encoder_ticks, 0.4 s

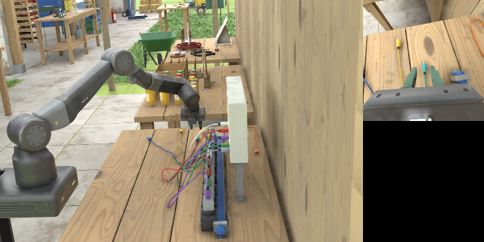R joints -45 72 38 30 45 -55, 610 592 80, 6 57 -82, 99 -11 0, 33. Torso joints 503. Base. Camera 742 -1509 794, -9 95 -31, 100 7 -7
1530,2867,2478,2390,2564,1426,33,503,0,0,2048

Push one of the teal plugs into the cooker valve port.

1525,2912,2443,2392,2552,1425,33,503,0,0,2048
